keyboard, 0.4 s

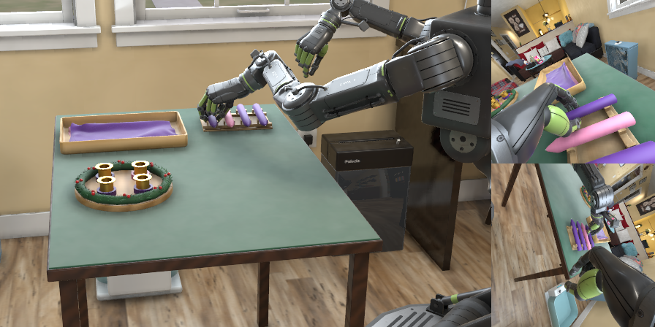R 194 620 2253, -20 97 15, -62 -1 -78, 5, tips 15 32 124, 16 61 125, 6 44 74, -10 40 66, -22 39 60. L -83 690 2041, -28 94 21, 95 24 21, 15, tips 15 -33 124, 23 -63 125, 6 -63 125, -9 -40 64, -21 -39 57. Base. Camera 720, 0 38 93, 100 -1 0

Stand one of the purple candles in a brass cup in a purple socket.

L> a1 r2 x15 ring -1 0 -4 little 0 -1 -4
